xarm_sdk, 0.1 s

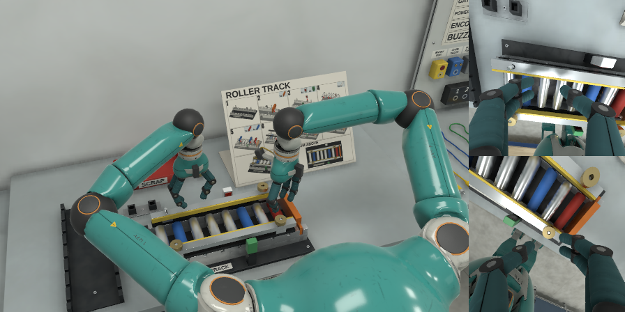R 390 -14 174, 0 1 -100, 61 -79 -1, 38, tips 0 -28 145, 12 27 147, -12 28 147. L 504 186 140, 0 1 -100, 10 -100 -1, 40, tips 0 29 145, 12 -28 147, -12 -28 146. Base. Camera -399 370 1003, 75 -25 -62, -31 -95 0
right.set_servo_cartesian([389.9, -14.4, 173.7, -179.7, -0.4, 37.8])
right.set_gripper_position(256)
right.move_thumb(0.0, -27.8, 145.0)
right.move_index(11.5, 27.1, 146.8)
right.move_middle(-11.5, 27.5, 146.8)
left.set_servo_cartesian([504.4, 185.5, 139.6, -179.7, -0.3, 5.6])
left.set_gripper_position(272)
left.move_thumb(0.0, 29.4, 145.2)
left.move_index(11.5, -28.0, 146.6)
left.move_middle(-11.5, -27.9, 146.5)
base.move(0.0, 0.0, 0.0)

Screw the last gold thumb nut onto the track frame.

right.set_servo_cartesian([390.0, -14.6, 173.5, -179.7, -0.4, 37.8])
right.set_gripper_position(259)
right.move_thumb(0.0, -27.4, 145.0)
right.move_index(11.5, 27.2, 147.0)
right.move_middle(-11.5, 28.0, 146.7)
left.set_servo_cartesian([504.2, 185.7, 139.7, -179.7, -0.3, 5.6])
left.set_gripper_position(275)
left.move_thumb(0.0, 29.6, 145.2)
left.move_index(11.5, -28.5, 146.5)
left.move_middle(-11.5, -28.4, 146.4)
base.move(5.0, 0.0, 0.0)
